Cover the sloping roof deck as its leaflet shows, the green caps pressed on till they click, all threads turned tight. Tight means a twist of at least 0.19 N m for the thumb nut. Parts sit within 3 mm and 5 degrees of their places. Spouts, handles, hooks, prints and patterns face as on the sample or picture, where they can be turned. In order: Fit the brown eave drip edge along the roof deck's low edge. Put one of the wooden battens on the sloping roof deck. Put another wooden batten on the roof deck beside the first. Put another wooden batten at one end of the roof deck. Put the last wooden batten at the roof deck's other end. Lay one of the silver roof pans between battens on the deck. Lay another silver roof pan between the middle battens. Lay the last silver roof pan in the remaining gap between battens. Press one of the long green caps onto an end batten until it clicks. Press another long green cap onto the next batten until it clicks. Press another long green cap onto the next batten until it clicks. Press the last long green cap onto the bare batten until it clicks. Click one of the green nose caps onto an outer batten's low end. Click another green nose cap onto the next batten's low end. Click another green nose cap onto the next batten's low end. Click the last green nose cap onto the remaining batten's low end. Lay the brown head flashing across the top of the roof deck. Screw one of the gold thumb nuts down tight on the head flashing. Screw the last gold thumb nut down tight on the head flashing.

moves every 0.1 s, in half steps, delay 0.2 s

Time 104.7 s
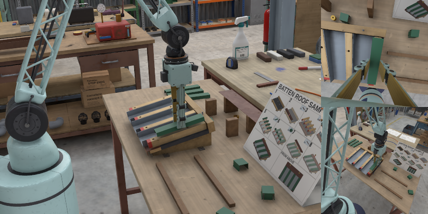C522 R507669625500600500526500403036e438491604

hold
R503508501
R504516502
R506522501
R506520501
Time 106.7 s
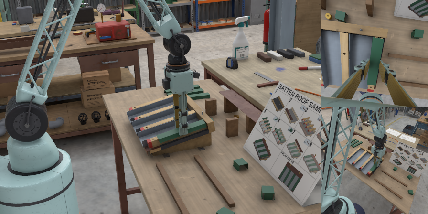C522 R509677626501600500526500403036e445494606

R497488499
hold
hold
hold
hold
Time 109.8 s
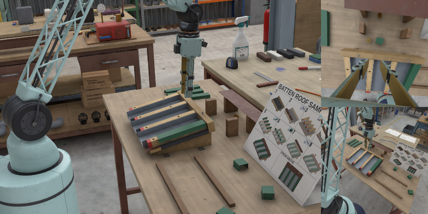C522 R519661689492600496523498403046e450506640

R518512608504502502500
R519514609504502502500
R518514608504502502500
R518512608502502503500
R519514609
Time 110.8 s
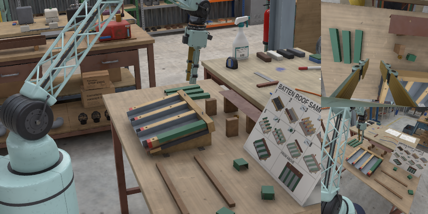C522 R528665743486599495521498402046e463535672

R510560582
R503576560
R499578534
R497568514
R497550502
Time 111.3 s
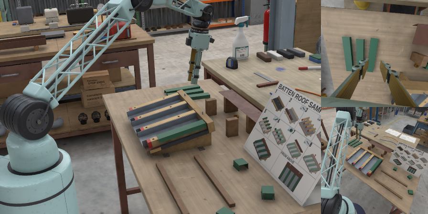C522 R531679767483598495520498402046e470561689

R498534501
R499516498
hold
hold
hold
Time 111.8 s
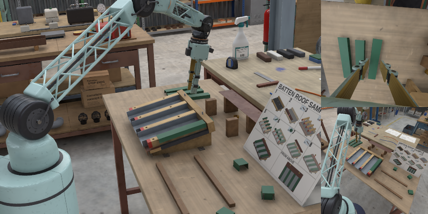C522 R531688768483598496520500402046e471562690

R498514501
R496528501
R494534502500502500500
R496528501
R497522499
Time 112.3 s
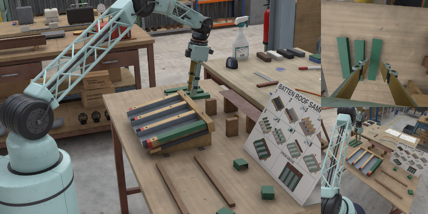C522 R530692768483598497520500402046e471563691

R497520499
R497512499
hold
hold
R500498500500500500481
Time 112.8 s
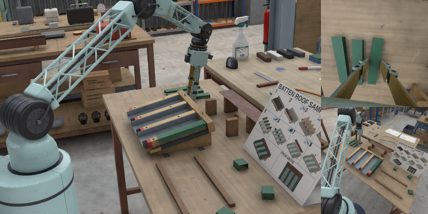C522 R529697768483598497519500402046e471565691

hold
hold
hold
R500496500
R500476500
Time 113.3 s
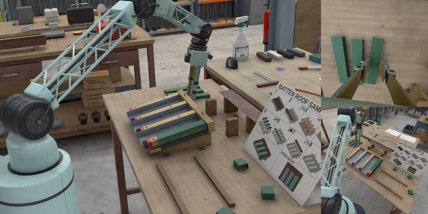C522 R529697768483599497519500402037e471565691

R500450500
R499420496
R498402489
R492396469
R487406451
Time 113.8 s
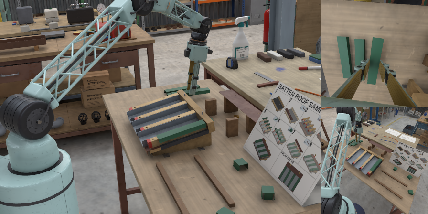C522 R529685767484599497519500402036e468556688

R481428427500498500500
R475446411499498498500
R472466399499498496500
R472476394497498495500
R469482391498496497500
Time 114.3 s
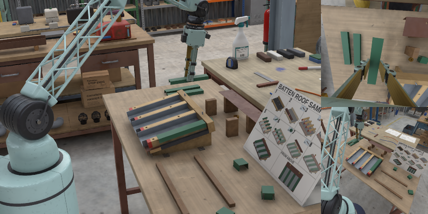C522 R525665750486599499520502402036e460532671

R469484394496496498500
R471482393496498498500
R472484392496498498500
R472484392496498498500
R472484394496498498500
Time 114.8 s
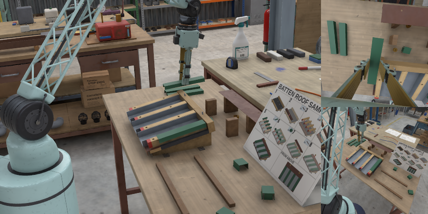C522 R517661724490600500522502402036e451515656

R472482394496498498500
R471484393498498497500
R471484393498498497500
R471484393496498498500
R472482394496498498500
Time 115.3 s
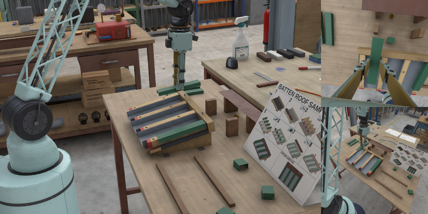C522 R509656693495600501524502403036e438498633

R473484393496498498500
R473490393497498495500
R474502395497498495500
R481528412
R489556436
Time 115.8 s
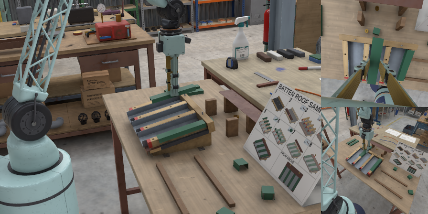C522 R501653665499600501526502403036e426488616

R499570465496500501500
R503564486
R503548498
R503532501
R501514502
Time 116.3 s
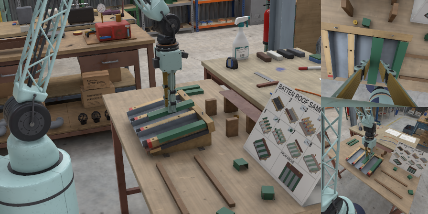C522 R500667653500600500526500403036e434492617

hold
R500500500
hold
hold
R503506501
R506514501501500502500
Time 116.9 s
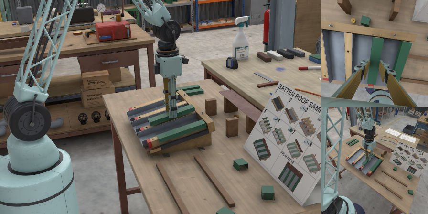C522 R500670653500600500526500403036e435492618

R506520501
R503522501
R503520501
R506520501
R504518502
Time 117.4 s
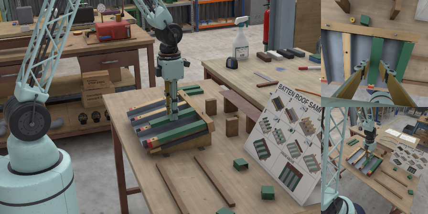C522 R501674653499600500526501403036e440495620

R503520501
R503524501
R506532501
R506534501
hold
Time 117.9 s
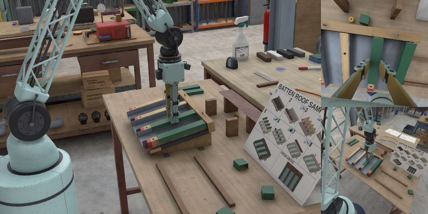C522 R501676653500600500526501403037e442496621

hold
hold
R503522501
R500512500
R500504500
R499496498
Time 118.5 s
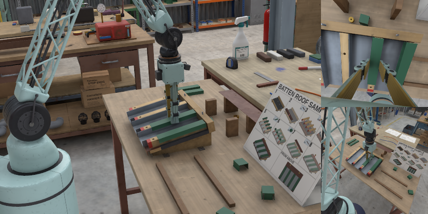C522 R501677653500600501526501403037e441496621

R497490499
R497488499
hold
hold
R500498500
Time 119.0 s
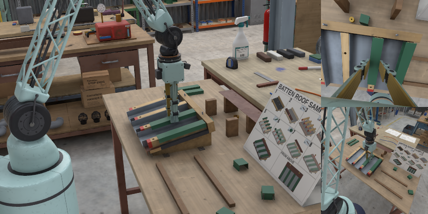C522 R501675653500600501526501403037e440495620

hold
hold
hold
R500504500
R502506499
R503508501
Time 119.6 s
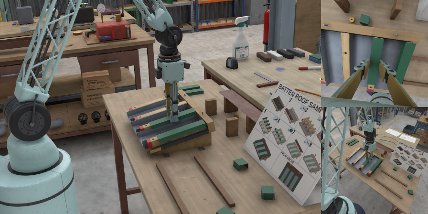C522 R501675653500600501526501403037e440495620

R500506500500500500515
hold
R500500500
hold
R500496500
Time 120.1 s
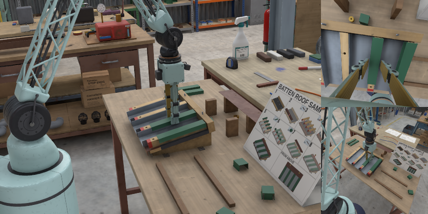C522 R501676653500600501526501403052e441495621

R500476500
R501452502
R502428511
R505416526498500501494
R509430554498500504500
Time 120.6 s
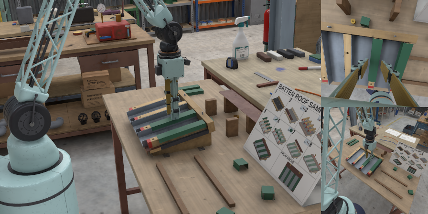C522 R502667654500600501526501403052e435492617

R516456583
R521488601499500506500
R518504605499500506500
R521514608501500504500
R519514609502500503500
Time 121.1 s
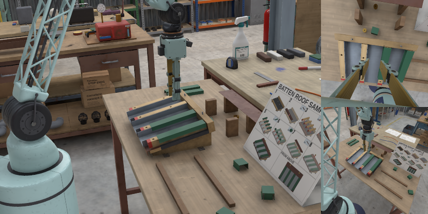C522 R505657672498600499526499403046e433492623

R519514609502500503500
R519514609502500503500
R518512608502500503500
R518514608
R521514608504500502500
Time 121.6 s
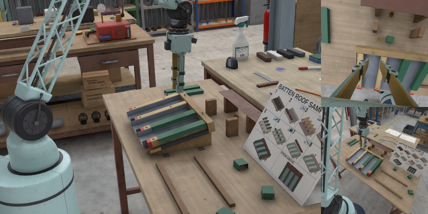C522 R510660703493600496526498403046e444505644

R519514609503500505500
R521514608
R519516609504500502500
R521514608504500502500
R522516610502500503500
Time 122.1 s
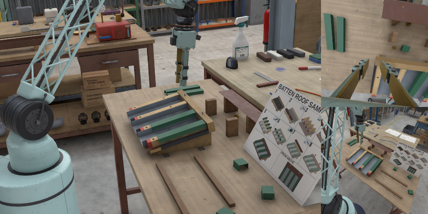C522 R515662728490599496526498403046e450516659

R521516608502500503500
R521516608504500502500
R521516608504500502500
R519518609502500503500
R517526606502502503500
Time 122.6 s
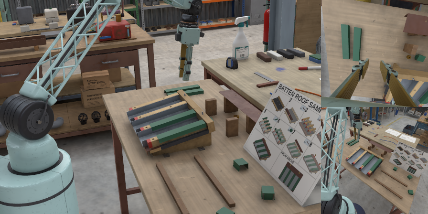C522 R521665759486599495526498404046e459540681

R517534599502502503500
R514556579504500502500
R507576562
R500580536
R497572517
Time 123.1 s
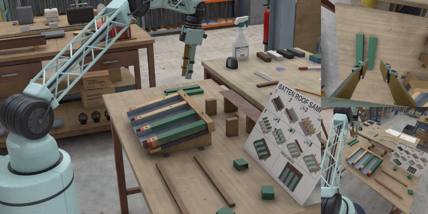C522 R525676781483598494526498404046e466567697

R495552503
R498534501
R500516500
R500506500
hold
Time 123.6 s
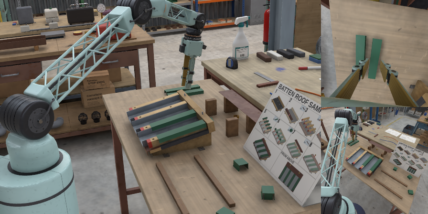C522 R524688783483598495526499403046e467572700

hold
R500516500
R498528501
R496536501
R494528499
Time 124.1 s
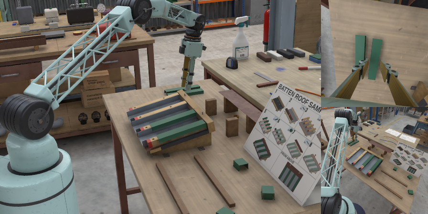C522 R524690783484599495526500403046e467572699

R497524499
R497520499
hold
R500502500
hold
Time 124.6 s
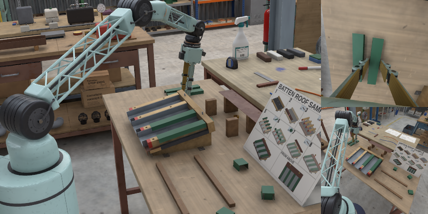C522 R523697783483598495526500403046e467574701

R500502500500500500481
hold
hold
hold
hold
hold
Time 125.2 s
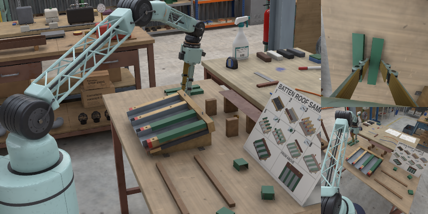C522 R523697783484599495526500403046e467574701

hold
hold
R500496500
R500476500
R500452500
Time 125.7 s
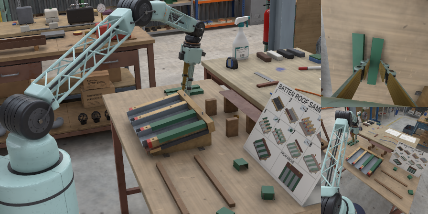C522 R523697783484599495526500403036e467574701

R499422496
R498406489
R492400474
R486410457
R478430433500500500500
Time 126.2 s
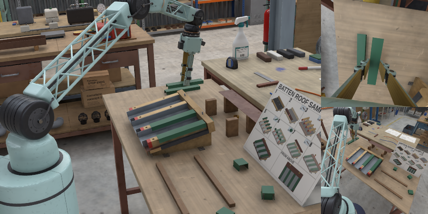C522 R522677781484599496526500403036e464562696

R475448418501500497500
R470468407499500496500
R469480401498500497500
R466488396498500497500
R468490396498500497500
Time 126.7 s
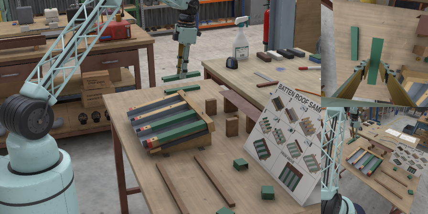C522 R515665759488599498526502403036e455534679

R467490395495500496500
R468490396495500496500
R468490396496498498500
R468490396498498497500
R468490399498500497500
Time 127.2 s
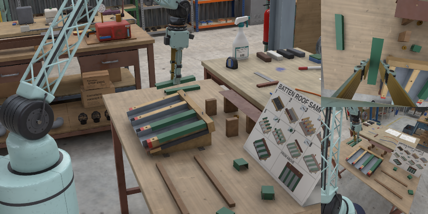C522 R507663732493600499526501403036e445514660

R468490399
R469490398496500498500
R469492398496500498500
R468490396498500497500
R471492397498500497500
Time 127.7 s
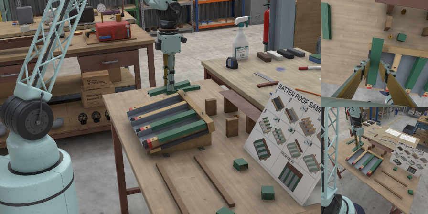C522 R498661705497600500526501403036e435500642

R474500405498500497500
R479512416496500498500
R489530443494500499500
R499546469
R505544492
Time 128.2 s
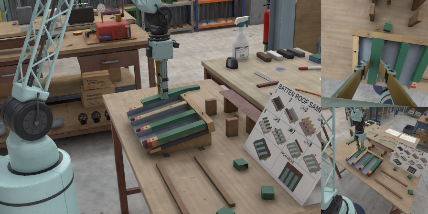C522 R492662682500600502526501403036e428492629

R504532499
R503514501
hold
hold
hold
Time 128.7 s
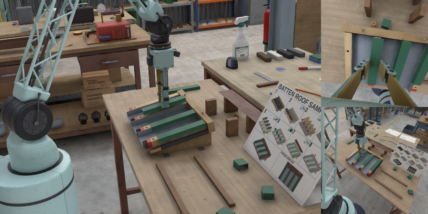C522 R492670680500600499526499403036e433495633

R502508503502500499500
R505516504
R505520504
R504520502
R504520502
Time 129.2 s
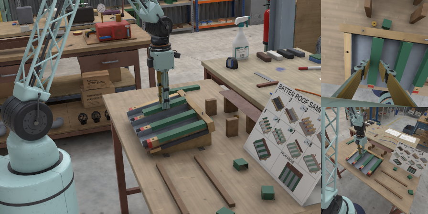C522 R493672681500600500526500403036e435497634

R506520501
R504518502
R503518501
R504522502
R506530501
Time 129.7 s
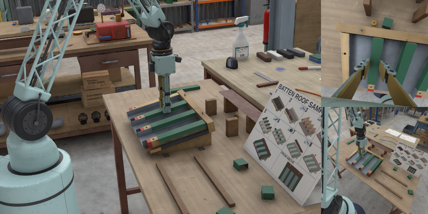C522 R494676681500600500526500403036e438499636

R507532503
R507534503
hold
R504532502
R504522502501500502500
R501512502
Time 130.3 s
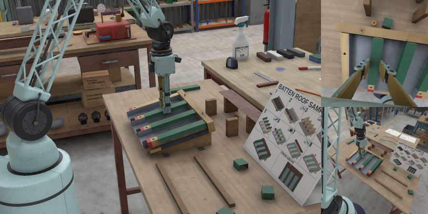C522 R494677681501600500526500403036e438499636

R500502500
R500494500
R498490501
R498488501
hold
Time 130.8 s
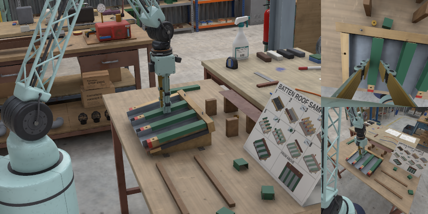C522 R494676681500600501526501403036e437498635

hold
hold
R500502500
R501506502
R501508502
R501506502500500500515
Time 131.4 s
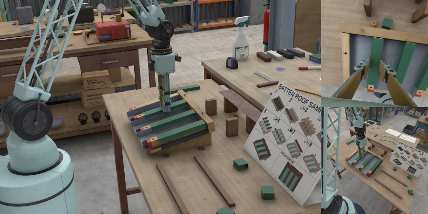C522 R494676681500600501526501403036e437498635

hold
hold
hold
R500496500
R500476500
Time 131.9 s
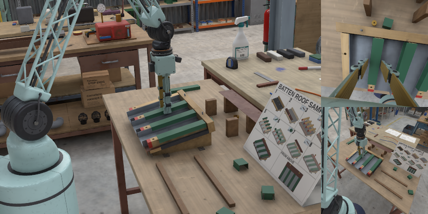C522 R494676682500600501526500403052e437498636

R501452504
R505438523
R513442549499500503503
R519466581498498504500
R523490602499498506500
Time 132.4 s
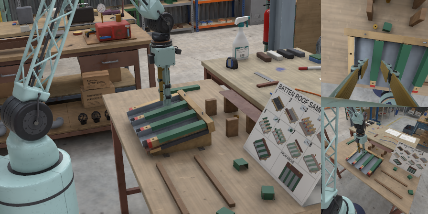C522 R495665686500600501526501403052e432495633

R525506612499498506500
R528506613499500506500
R527508614501500504500
R527510611502498503500
R525508612502498503500
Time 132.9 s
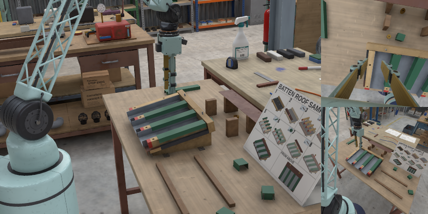C522 R501663711495600498527499404055e438503647

R527508614502500503500
R527510614502500503500
R527510611502498503500
R528510613502498503500
R527510614502500503500
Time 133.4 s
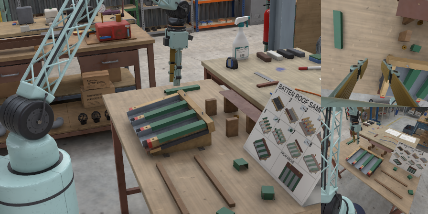C522 R508665740491600496528498404055e447519666

R527510614504500502500
R528510613504500502500
R525510612504500502500
R526510610502500503500
R522512596502498503500
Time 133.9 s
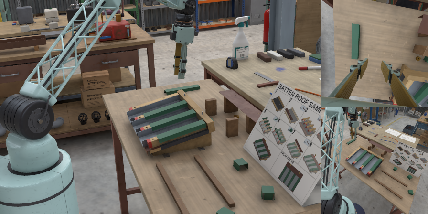C522 R516666772487599494529498404055e457547689

R520516582502498503500
R518518575504500502500
R514540569504500502500
R510566563
R506580546
